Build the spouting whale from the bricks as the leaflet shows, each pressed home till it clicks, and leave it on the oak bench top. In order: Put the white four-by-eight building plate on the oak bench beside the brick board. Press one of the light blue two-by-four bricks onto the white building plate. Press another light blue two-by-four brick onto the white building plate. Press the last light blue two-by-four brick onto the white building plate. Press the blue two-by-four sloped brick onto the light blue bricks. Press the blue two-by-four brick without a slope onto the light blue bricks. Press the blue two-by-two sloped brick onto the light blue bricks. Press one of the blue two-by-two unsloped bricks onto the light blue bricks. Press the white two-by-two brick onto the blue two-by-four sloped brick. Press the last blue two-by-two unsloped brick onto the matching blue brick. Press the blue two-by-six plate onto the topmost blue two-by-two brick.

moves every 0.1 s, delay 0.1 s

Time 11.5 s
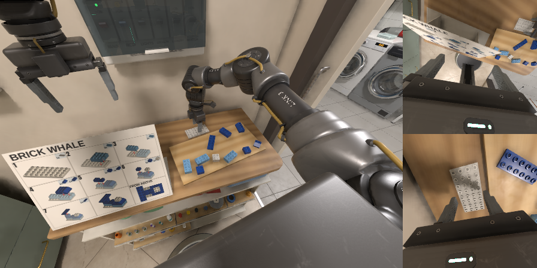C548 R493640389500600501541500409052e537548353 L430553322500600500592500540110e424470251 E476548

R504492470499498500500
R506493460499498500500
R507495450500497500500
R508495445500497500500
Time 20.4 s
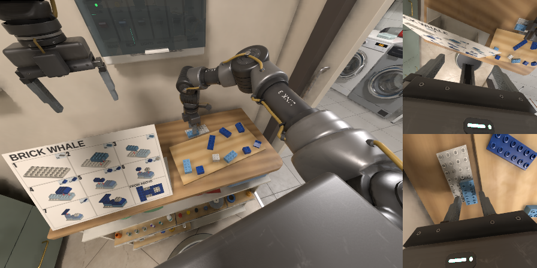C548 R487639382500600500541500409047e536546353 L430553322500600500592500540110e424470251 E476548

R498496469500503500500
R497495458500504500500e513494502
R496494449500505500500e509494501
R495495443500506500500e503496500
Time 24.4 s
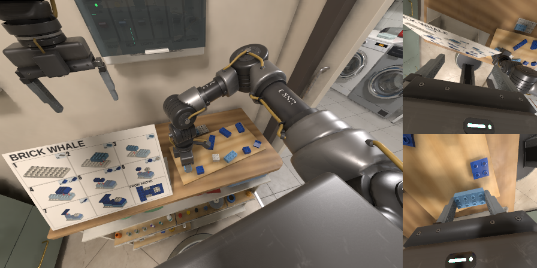C548 R483639330500600500523500403062e533544352 L430553322500600500592500540110e424470251 E476548

R500497519500484500500
R500498528500476500500
R501498536500469500500
R501497542500465500500
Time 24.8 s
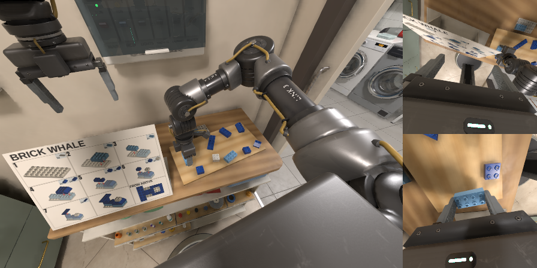C548 R483636338500600500544500410062e536540352 L430553322500600500592500540110e424470251 E476548

R500498545501462500500
R500498546501461500500e499490498
R500499545501461501500e497492498
R500499545501461501500e493492497
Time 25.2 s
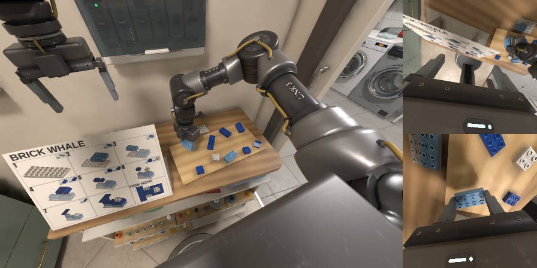C548 R483635356500600500583500444062e537537352 L430553322500600500592500540110e423470251 E476548

R501501546501461500500e489497497
R501501546501461500500e489508499
R501502544500462500500e489516500
R501503540500465500500e486518499
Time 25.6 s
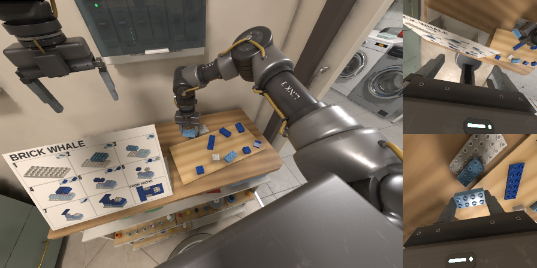C548 R484635375500600500600500496062e533537351 L430553322500600500592500540110e424470251 E476548

R500503533501471500500e486515498
R500502523501479500500e488514498
R500505514501488500500e492513499
R500511505500495500500
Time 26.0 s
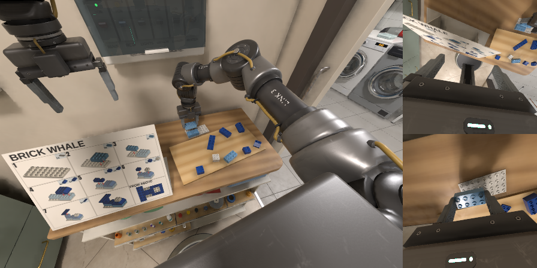C548 R484636388500600500593500537062e528543350 L430553322500600500592500540110e424470251 E476548

R500512501
R500509500
hold
R500501499
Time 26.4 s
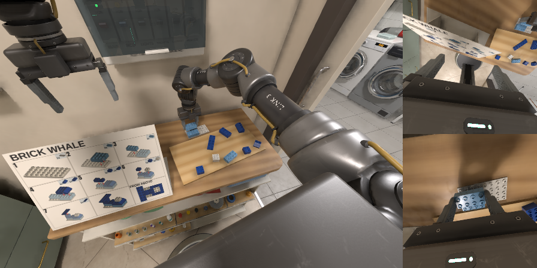C548 R484641390500600500591500541062e526547350 L430553322500600500592500540110e424470251 E476548

hold
hold
hold
hold
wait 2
